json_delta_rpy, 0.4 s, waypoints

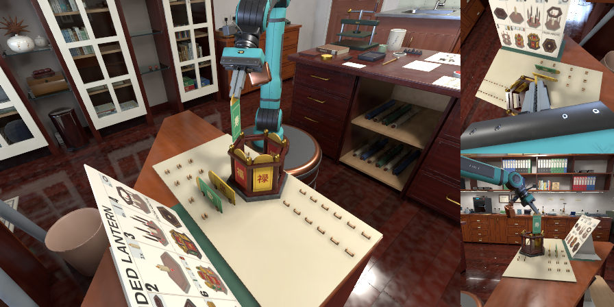R 605 226 308, 62 18 -77, 29 -96 0, 3. Base. Camera 1069 625 546, -59 -55 -58, -65 76 -5

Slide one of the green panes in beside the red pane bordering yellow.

{"arm": {"position": {"x": -0.2, "y": 0.6, "z": -90.7}, "rotation": {"roll": -0.6, "pitch": -0.1, "yaw": 0.0}, "grip": 0.00}, "base": {"forward": 0.1, "left": -0.2, "turn_left": 0.0}}
